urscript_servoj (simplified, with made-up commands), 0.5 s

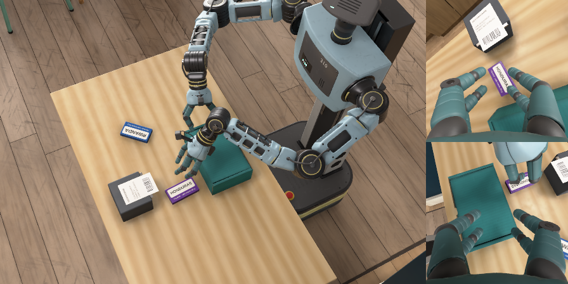R joints 76 34 -67 93 90 -71 74, 539 -19 148, 16 56 -81, 95 -32 -3, 53, tips 19 -34 131, 19 34 131, -19 34 131, -19 -34 131. L joints 71 17 -61 78 37 -87 107, 659 91 127, 57 6 -82, -41 -84 -35, 35, tips 18 26 131, 19 -26 131, -19 -26 131, -19 26 131. Torso joints 615. Base. Camera 947 764 1567, -25 -43 -87, -89 45 4
right: servoj([1.3281, 0.5905, -1.1751, 1.6171, 1.5715, -1.2451, 1.2892])
right: rq_move(135)
right: set_thumb([0.019, -0.034, 0.131])
right: set_index([0.019, 0.034, 0.131])
right: set_middle([-0.019, 0.034, 0.131])
right: set_ring([-0.019, -0.034, 0.131])
left: servoj([1.2436, 0.3016, -1.0711, 1.3546, 0.6464, -1.5220, 1.8681])
left: rq_move(175)
left: set_thumb([0.018, 0.026, 0.131])
left: set_index([0.019, -0.026, 0.131])
left: set_middle([-0.019, -0.026, 0.131])
left: set_ring([-0.019, 0.026, 0.131])
set_torso([0.615])
set_base([0.000, 0.000, 0.0000])

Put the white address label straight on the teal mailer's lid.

right: servoj([1.3159, 0.6850, -1.1395, 1.6354, 1.5325, -1.1956, 1.3380])
right: rq_move(134)
right: set_thumb([0.019, -0.035, 0.131])
right: set_index([0.019, 0.035, 0.131])
left: servoj([1.2829, 0.3193, -1.2458, 1.3767, 0.4916, -1.3628, 1.6684])
left: rq_move(174)
set_base([0.000, 0.000, 0.0001])
